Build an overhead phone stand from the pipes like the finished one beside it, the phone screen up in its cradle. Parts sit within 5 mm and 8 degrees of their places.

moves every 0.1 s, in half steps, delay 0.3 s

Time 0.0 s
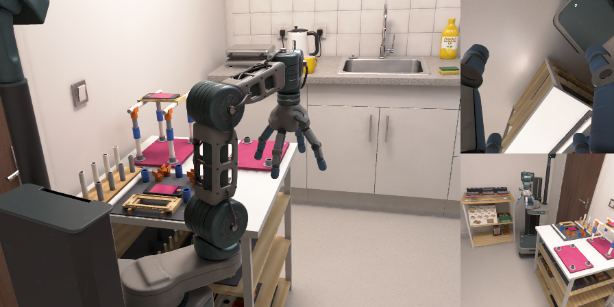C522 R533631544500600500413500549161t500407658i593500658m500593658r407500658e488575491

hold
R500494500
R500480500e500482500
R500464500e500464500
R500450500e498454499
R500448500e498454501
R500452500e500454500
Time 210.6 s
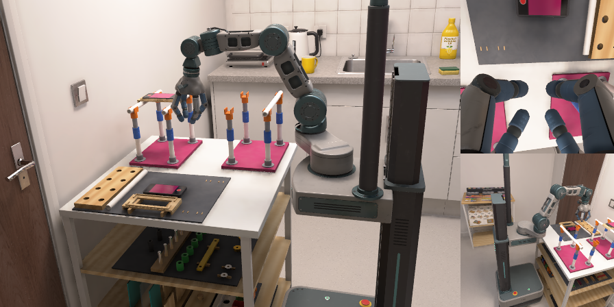C522 R450640669486599505453489587040t500470657i529500657m500529657r471500657e530569653

R410550466502498507500e427546485
R408552464502498507500
R408552464502500509500
R408552466502500509500
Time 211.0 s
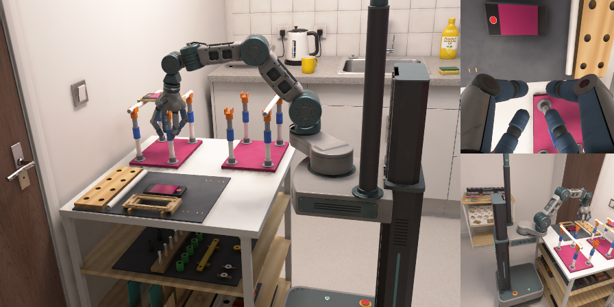C522 R430651661482598505453487587040t500470657i529500657m500529657r471500657e513578649

R409550468502500507500
R408550466502498507500
R410550464502498507500
R415546468502500507500
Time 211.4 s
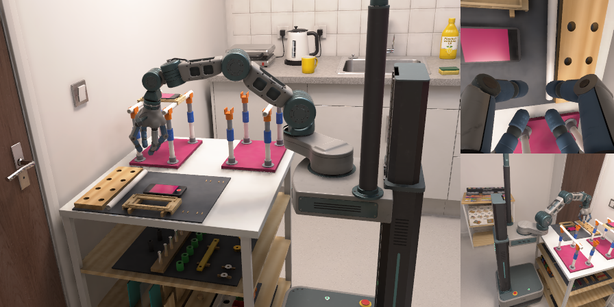C522 R411662653478597506453484587040t500470657i529500657m500529657r471500657e496588643

R430538476502500507500
R449528483
R471514492
R488504497501500502500
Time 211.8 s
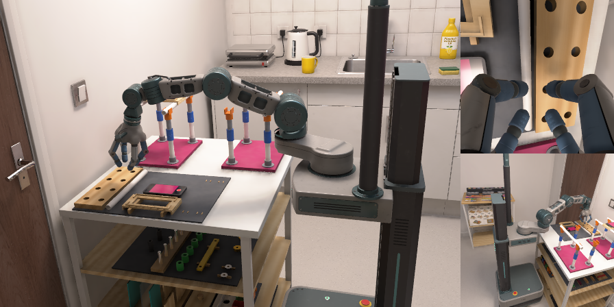C522 R393672646475597507453482586040t500470657i529500657m500529657r471500657e481602636

hold
R499500502
hold
hold
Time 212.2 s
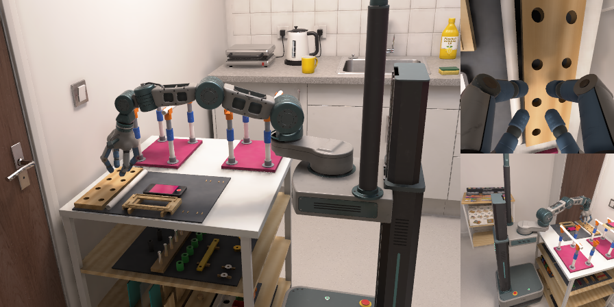C522 R389674644474596508453481586040t500470657i529500657m500529657r471500657e478605634

R500516500
R500536500
R498550499
R496550499
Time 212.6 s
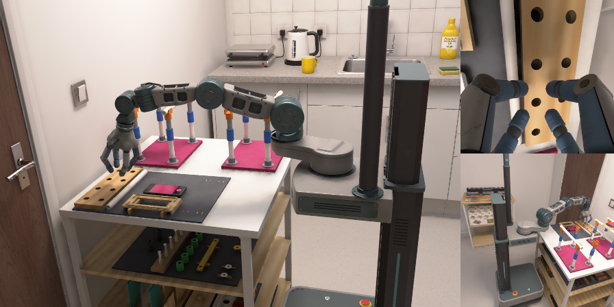C522 R389675644474596508453480586040t500470657i529500657m500529657r471500657e478606634

R501540498e499520502
R504524499e503512505
R511508499
R516500496
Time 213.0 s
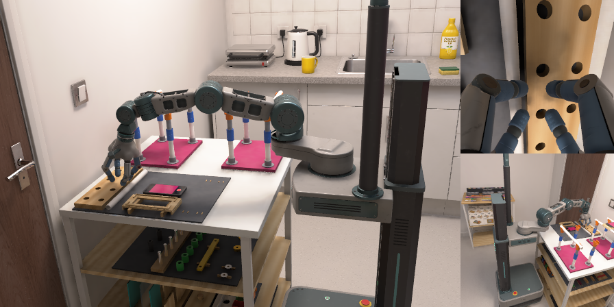C522 R389685644474596508453480586040t500470657i529500657m500529657r471500657e477610634

R518500494
R518500494
R518500496
R516502494
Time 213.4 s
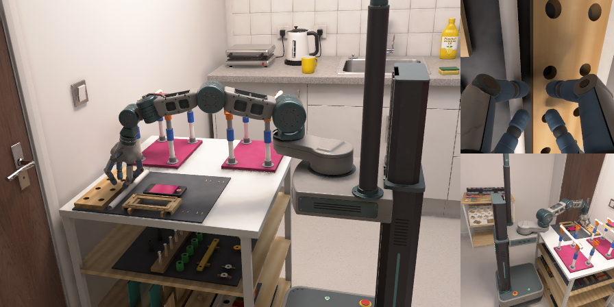C522 R392686643473596508453480586039t500471657i529500657m500529657r471500657e479608635

R513502497
R509502496
R507502498
R507504498t500499501
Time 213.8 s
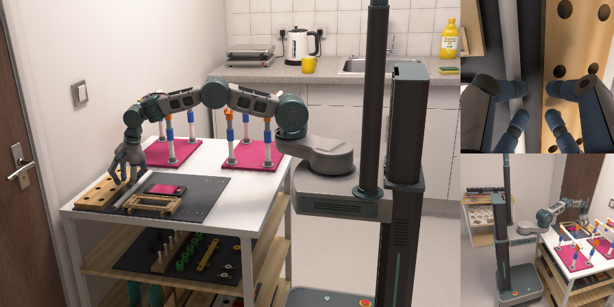C522 R395686642473596508453480586039t500471657i529500657m500529657r471500657e482605635

hold
R502500501r499500501
R502488501
R505476497499500498500t500492501i505500500m500506500r493500501
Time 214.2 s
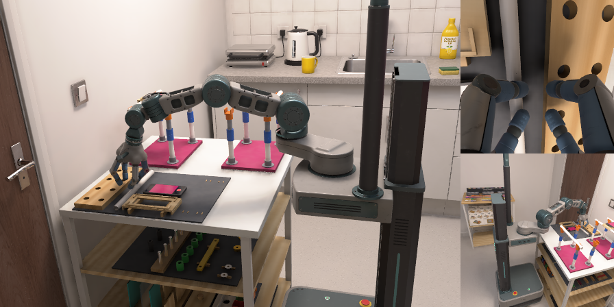C522 R396686642473596508453480586038t500472657i529500657m500529657r471500657e483604636

R508470492497500489500t500494500r495500500
R512476487495500480500t500496499
R515482481494500476500t500500499
R518484480492500475500
